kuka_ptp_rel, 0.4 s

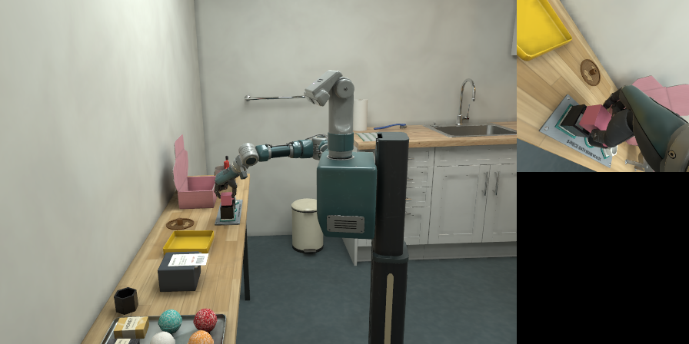R joints 80 80 -80 112 56 -62 21, 537 -382 933, 8 -35 -93, 98 21 1, 25, tips 15 17 125, 15 71 125, 6 45 63, -10 42 56, -22 42 51. Torso joints 630. Base. Camera 8 1229 1501, 22 -94 -27, -97 -22 -4

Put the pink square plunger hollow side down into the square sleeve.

PTP_REL {A1 -0.94, A2 -0.08, A3 -0.39, A4 0.13, A5 -1.47, A6 0.31, A7 1.88}
GRIP(9.8)
